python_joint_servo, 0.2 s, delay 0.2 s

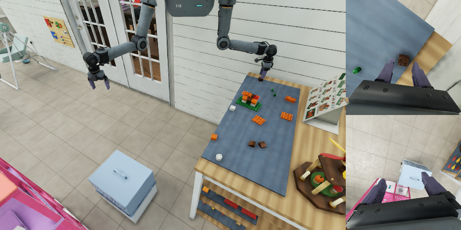R joints 16 15 41 74 2 -96 -45, 415 -602 1007, 0 0 -100, 0 100 0, 94. L joints -1 -2 85 90 -15 -88 12, 86 619 921, 0 0 -100, -99 13 0, 48. Torso joints 671. Base. Camera 1385 -20 1698, -71 -6 -70, -6 100 -2
right.servo_j([0.281, 0.258, 0.714, 1.293, 0.038, -1.672, -0.789])
right.gripper.move(0.094)
left.servo_j([-0.016, -0.035, 1.485, 1.572, -0.262, -1.534, 0.212])
left.gripper.move(0.048)
torso.move(0.671)
base.move(0.000, 0.000, 0.000)

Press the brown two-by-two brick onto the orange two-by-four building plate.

left.servo_j([-0.030, -0.019, 1.467, 1.500, -0.253, -1.475, 0.219])
